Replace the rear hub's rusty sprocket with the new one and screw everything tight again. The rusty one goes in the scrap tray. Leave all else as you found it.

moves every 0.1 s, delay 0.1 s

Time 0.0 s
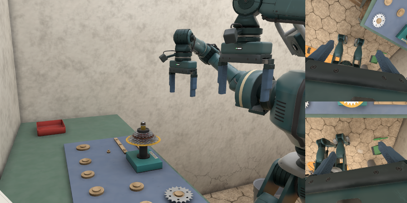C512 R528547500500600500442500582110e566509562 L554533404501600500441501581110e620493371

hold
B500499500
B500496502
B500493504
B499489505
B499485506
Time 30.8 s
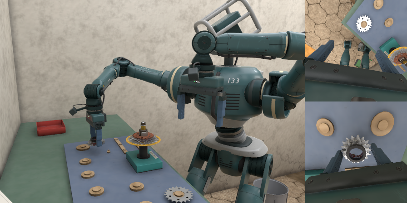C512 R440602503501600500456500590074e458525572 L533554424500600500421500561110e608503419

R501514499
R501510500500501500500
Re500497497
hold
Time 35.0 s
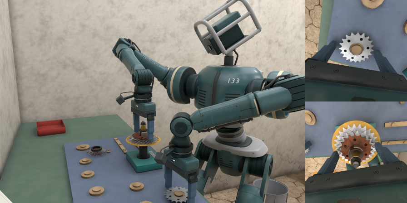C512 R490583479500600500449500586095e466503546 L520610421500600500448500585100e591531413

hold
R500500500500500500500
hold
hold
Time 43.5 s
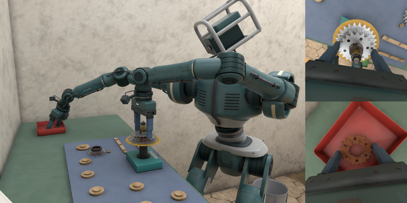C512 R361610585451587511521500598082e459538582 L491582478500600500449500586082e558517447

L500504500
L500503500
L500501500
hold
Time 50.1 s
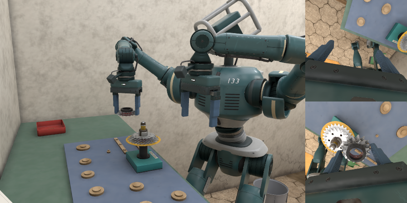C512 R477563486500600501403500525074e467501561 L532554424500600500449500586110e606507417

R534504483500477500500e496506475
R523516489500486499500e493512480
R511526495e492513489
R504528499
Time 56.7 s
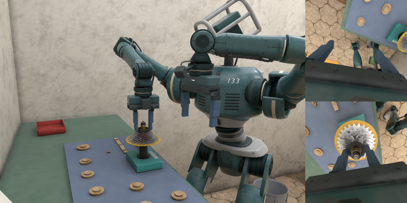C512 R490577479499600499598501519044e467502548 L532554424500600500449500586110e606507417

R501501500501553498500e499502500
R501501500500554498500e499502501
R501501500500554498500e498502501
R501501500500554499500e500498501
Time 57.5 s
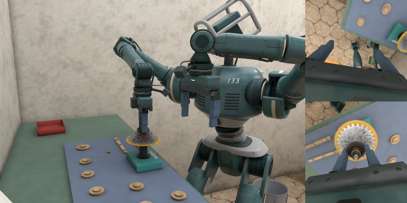C512 R490577479499600500514500401044e467501547 L532554424500600500449500586110e606507417

R501501500500553499500e498502501
R501501500500553499500e500499500
R501501500500541499500
R501501500500520499500
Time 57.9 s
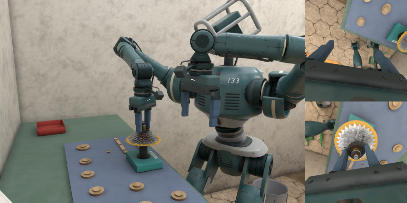C512 R490577479499600500438499422044e467501547 L532554424500600500449500586110e606506417

hold
hold
R501501500500475499510e495509500
R501501500500450500500
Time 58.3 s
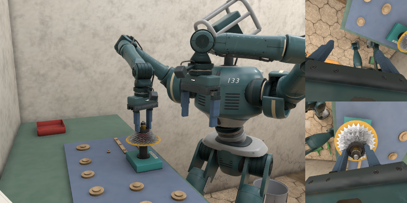C512 R490577479499600500425499434044e468500547 L532554424500600500449500586110e606506417

R500501500500441500500e490516501
R500499500499440500500
R500500500499441500500e492513501
R500500500500441500500
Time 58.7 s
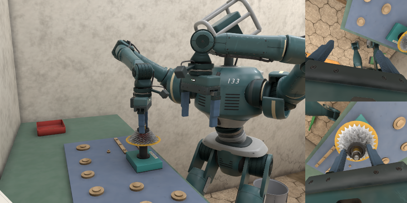C512 R490577479500600500496500400054e464506548 L532554424500600500449500586110e606507417

R500500500500441500500e493512499
R500500499499441500500
R500500500499441500500
R500500500499441501500
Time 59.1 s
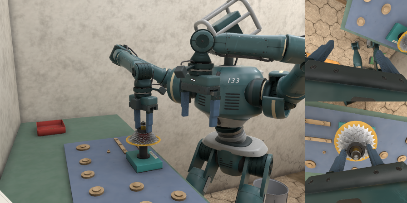C512 R490577479500600500576500434054e461511547 L532554424500600500449500586110e606506417

R500500500499441501500
R500500500500441500500e501498501
R500500500500441500500
R500500500499441500500
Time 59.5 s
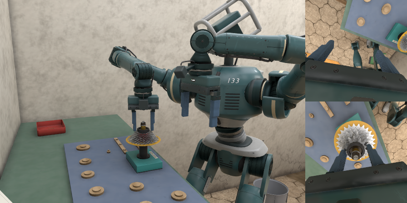C512 R490577479500600500598500519054e461512547 L532554424500600500449500586110e606507417

R500500500499441500500e500499501
R500500500500441500500
R500500500500441500500e501498500
R500500500499441500500
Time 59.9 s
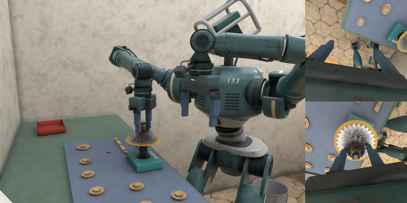C512 R490577479500600500557500582054e461512547 L532553424500600500449500586110e606506417

R500500500499441500500
R500500500499441500500e501498500
R500500500499441500500
R500499500499441501500e500499500
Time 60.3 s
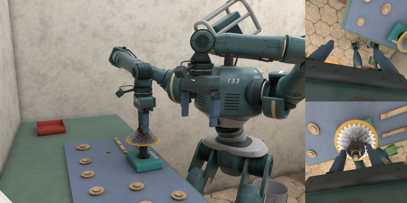C512 R490577479500600500461500592054e461512548 L532554424500600500449500586110e606507417

R500500500500441501500
R500500500500449500482
R500501500500491500500
R500500500500535500500
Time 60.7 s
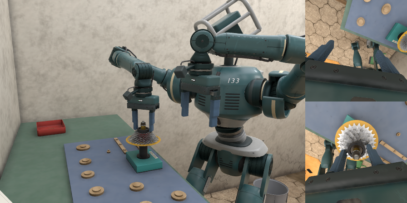C512 R490577479500600500405500531049e461513547 L532554424500600500449500586110e606506417

R501500500501555500500
R501500500501558500500
R501500500501559500500e506489500
R501500500501559500500
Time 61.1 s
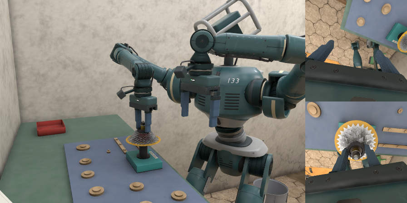C512 R490577479500600500445500584044e463508548 L532554424500600500449500586110e606506417

R501500500501558499500
R501500500501558499500e507488499
R501500500501559499500e504493499
R501500500501559499500e502497499
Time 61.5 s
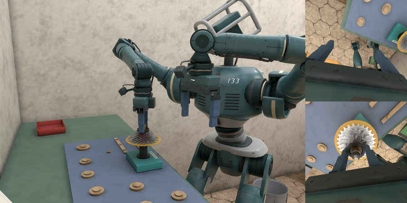C512 R490577479500600499530501595044e466503548 L532554424500600500449500586110e606506417

R501500500501559499500e501499499
R501500500501559499500e501500499
R501500500501558499500e498503500
R501500500501558499500e499501500
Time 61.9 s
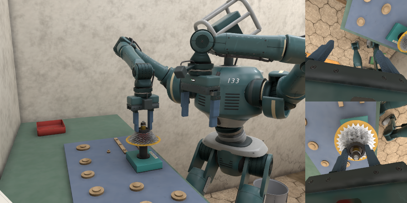C512 R490577479499600500593501536044e467502547 L532554424500600500449500586110e606507417

R501500500501559498500e499501500
R501500500500559498500e500500501
R501500500500558499500e498502501
R501500500500558499500e500500501
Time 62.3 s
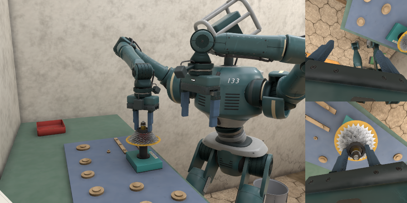C512 R490577479500600500592501460044e467502547 L532554424500600500449500586110e606506417

R501500500500559499500e500501501
R501500500500559499500e499501501
R501500500500558499500e499502500
R501500500501558499500e500500500
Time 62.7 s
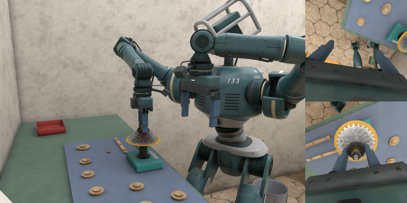C512 R490577479500600500516500401044e467502547 L532554424500600500449500586110e606506417

R501500500501558499500e500500500
R501500500501555499500e502496499
R501500500501534499500
R501500500501512499500
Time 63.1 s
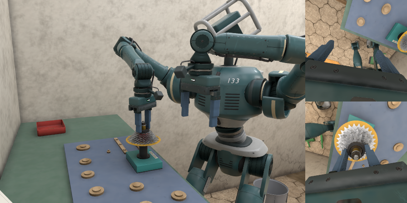C512 R490577479500600499436499423044e467501547 L532554424500600500449500586110e606506417

hold
hold
R501500500500475500510
R501500500500450500500e491514501
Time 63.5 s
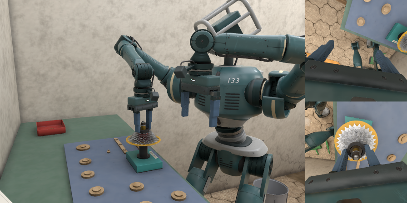C512 R490577479500600500428500431044e468500547 L532554424500600500449500586110e606506417

R500500500500441500500
R499500500499442500500
R500500500499441500500e492514501
R500500501500441500500
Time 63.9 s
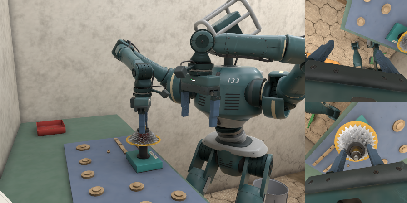C512 R490577479500600500501500400054e465505548 L532554424500600500449500586110e606507417

R499500500500441500500e493513500
R499500500499441500500
R500501500499441500500
R500500500499441501500
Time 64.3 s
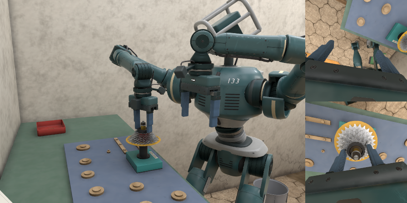C512 R490577479500600500579500438054e461511548 L532554424500600500449500586110e606507417

R500500500499441501500
R500500500499441500500e501498500
R500500500500441500500
R500500500500442500500
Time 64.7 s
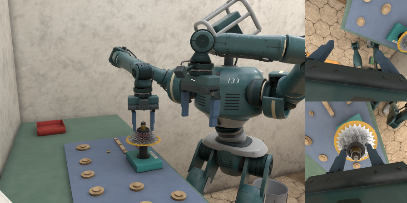C512 R490577479500600500597500523054e461512548 L532554424500600500449500586110e606507417

R500500500499441500500e501498500
R500500500499441500500
R501500500499441500500e501498500
R500500500500441500500
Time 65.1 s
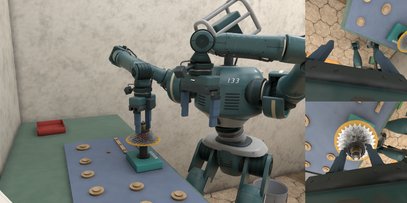C512 R490577479500600500544500590054e461512548 L532554424500600500449500586110e606506417

R500500500499441501500
R500500500499441500500e501499500
R500500500500442500500
R500500500499441501500e501500498 L500500500
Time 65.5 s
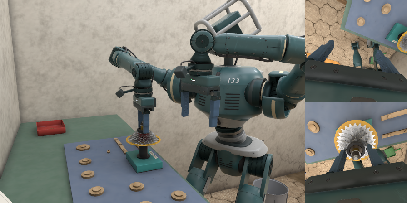C512 R490577479500600500457500590054e461512548 L532554424500600500449500586110e606507417

R500500500499441500500
R500500500500449500482
R500500500500491500500
R500500500500535500500
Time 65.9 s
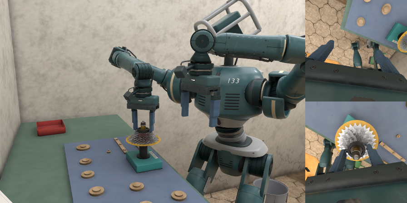C512 R490577479500600500406500535054e461513547 L532554424500600500449500586110e606507417

R501500500501555500500
R501500500501559500500
R501500500501560500500e506489500
R500500500501559500500
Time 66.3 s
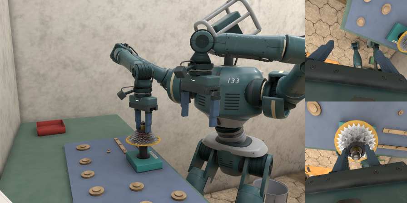C512 R490578479500600500442500582044e463508548 L532554424500600500449500586110e606507417

R500500500501559499500
R501500500501559499500e507488499
R501500500501559500500e504493499
R501500500501559500500e502497499
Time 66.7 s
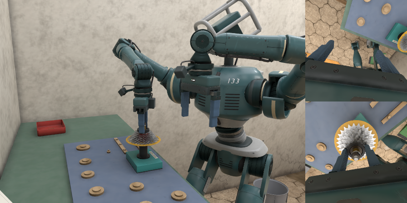C512 R490578479500600499528501596044e466503548 L532554424500600500449500586110e606507417

R501500500501559499500e499501499
R501500500501559499500e500499500
R501500500501559498500e500501500
R501500500501559498500e500500500
